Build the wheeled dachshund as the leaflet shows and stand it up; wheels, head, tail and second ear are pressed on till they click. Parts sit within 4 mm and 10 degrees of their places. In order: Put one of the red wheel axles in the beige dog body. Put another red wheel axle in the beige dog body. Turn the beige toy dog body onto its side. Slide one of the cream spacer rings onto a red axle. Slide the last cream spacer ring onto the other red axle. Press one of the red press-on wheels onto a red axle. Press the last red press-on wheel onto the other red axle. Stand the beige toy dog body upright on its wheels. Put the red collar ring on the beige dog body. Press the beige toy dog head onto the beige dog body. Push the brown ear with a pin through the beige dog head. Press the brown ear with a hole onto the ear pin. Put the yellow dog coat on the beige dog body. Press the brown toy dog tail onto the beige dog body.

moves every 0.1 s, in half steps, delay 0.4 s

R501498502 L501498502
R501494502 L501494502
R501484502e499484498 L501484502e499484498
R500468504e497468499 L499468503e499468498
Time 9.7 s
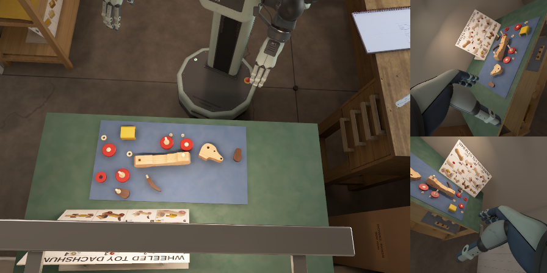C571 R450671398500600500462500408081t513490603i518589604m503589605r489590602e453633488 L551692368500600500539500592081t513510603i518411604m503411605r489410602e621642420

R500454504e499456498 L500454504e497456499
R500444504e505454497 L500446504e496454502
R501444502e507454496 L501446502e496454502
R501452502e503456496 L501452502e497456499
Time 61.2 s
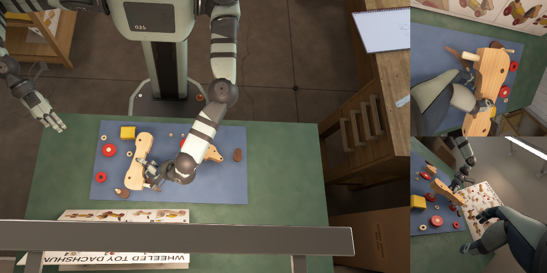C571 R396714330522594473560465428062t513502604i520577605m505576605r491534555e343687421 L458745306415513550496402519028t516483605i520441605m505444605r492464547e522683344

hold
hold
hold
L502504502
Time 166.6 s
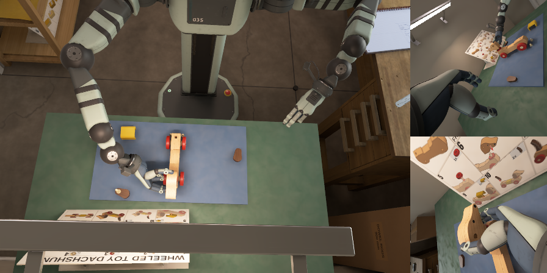C571 R485731289600503501498580440051t515504604i521570605m506566605r492536547e417682369 L584716340478594475560533573062t513498605i520423605m505424605r492466555e640675431

R496518504t496520498i500495500
R496520504
R496524506
R496526506t495521499i500497500m500495499
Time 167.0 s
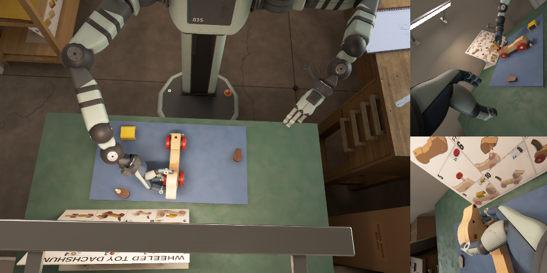C571 R485731288600503501498580440051t514504604i521570605m505565605r492536547e417683368 L584716340478594475560533573062t513498605i520423605m505424605r492466555e640675431

hold
R498518506
Rt494522498m499496499
hold
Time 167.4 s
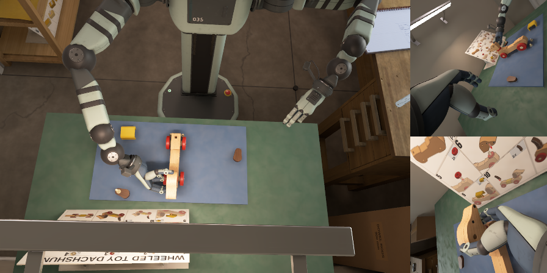C571 R485732288600503501498580440051t515502604i521569605m505564605r492536547e418684368 L584716340478594475560533573062t513498605i520423605m505424605r492466555e640675431

hold
R496510506
R496504506
R498498506
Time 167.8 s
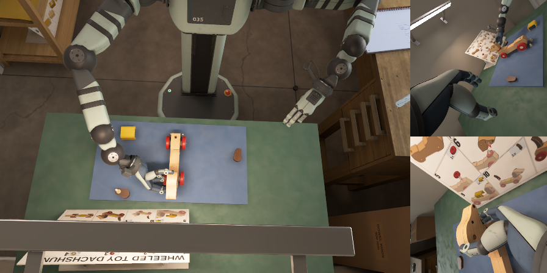C571 R485733288600503501498580439052t515501604i521568605m506563605r492536547e418684368 L584716340478594475560533573062t513498605i520423605m505424605r492466555e640675431

R498494504
hold
R498496504t496520499i500495500m499492498
R498498504
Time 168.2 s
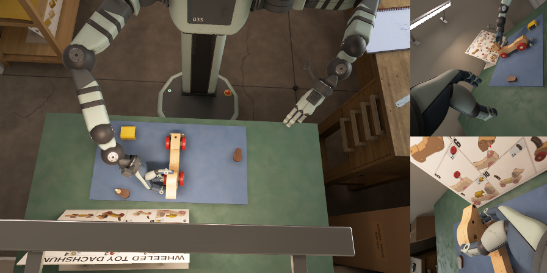C571 R485732288600503501498580440051t513503604i521569605m506564605r492536547e418684368 L584716340478594475560533573062t513498605i520423605m505424605r492466555e640675431

hold
hold
Rt498515499i501495500m500493498
Rt499506500i500498500m500497500
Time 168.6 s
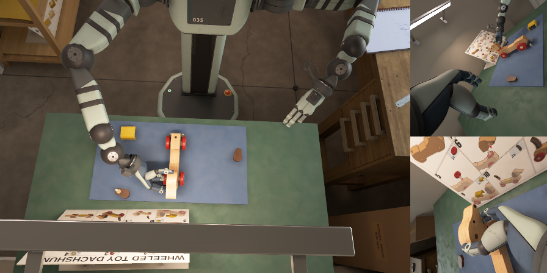C571 R485732289600503501498581441051t512505604i520571605m505566605r492536547e417683368 L584716340478594475560533573062t513498605i520423605m505424605r492466555e640675431

Rt500499500i500501500m500501500
hold
Rt499499500i500501500
Ri500501500m500501500
Rt499498500i500503500m500503500
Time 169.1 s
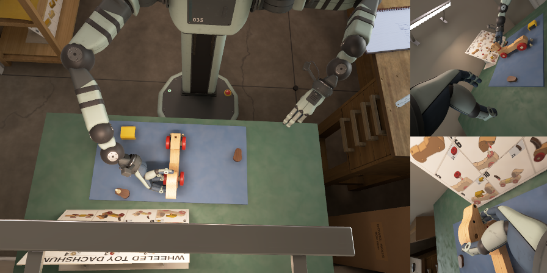C571 R485732289600503501498581441052t512504604i520571605m505567605r492536547e417683368 L584716340478594475560533573062t513498605i520423605m505424605r492466555e640675431

R498498502t500494500i500506500m500509500r500499502
Rt500494500i500507500m500514500r500499504
Rt501497500m500511500r500499504
Rt501501500i500502500m500504500r500499505
Rr500499504
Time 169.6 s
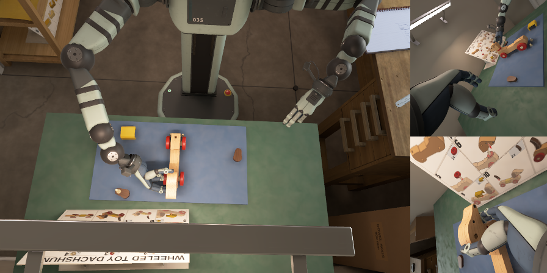C571 R485732289600504501498580440058t512501604i520574605m505570605r492536547e417683368 L584716340478594475560533573062t513498605i520423605m505424605r492466555e640675431

Rr500499504
hold
R498498502
R486496502
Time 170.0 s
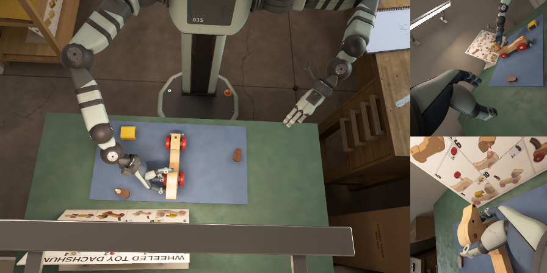C571 R485732289600504501498580440070t513498605i520580605m505581605r492535552e417683368 L584716340478594475560533573062t513498605i520423605m505424605r492466555e640675431

R474494502
R456494502
R446494505
R450496502490490506500
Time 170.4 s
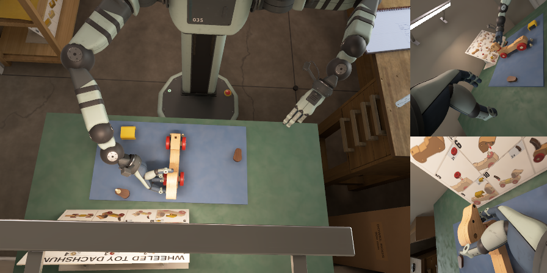C571 R485732289600503501498580440069t513499605i520580605m505580605r492534555e417683368 L584716340478594475560533573062t513498605i520423605m505424605r492466555e640675431

R464498502478478514500
R478498500470468518500
R484500500466466522500
R488500500464464522500
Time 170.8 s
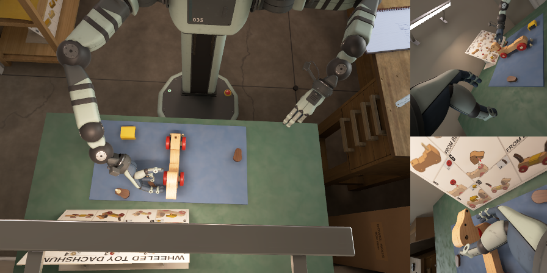C571 R475731289600504501498580440069t513499605i520580605m505580605r492534555e414681370 L584716340478594475560533573062t513498605i520423605m505424605r492466555e640675431

R488498502464464522500
R488498504464464520500
R490498504464464520500
R490500502466464520500
